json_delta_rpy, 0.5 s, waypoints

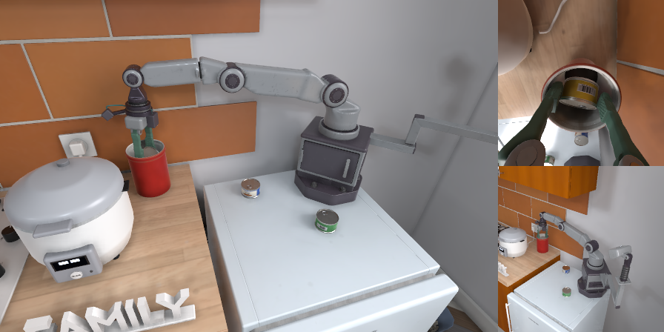R 371 -473 196, 4 -5 -100, -93 -38 -2, 59. Camera 853 119 627, -74 -38 -56, -47 88 2

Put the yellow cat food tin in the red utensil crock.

{"arm": {"position": {"x": 0.0, "y": -0.1, "z": -8.2}, "rotation": {"roll": 0.4, "pitch": 0.3, "yaw": 0.0}, "grip": 0.48}}
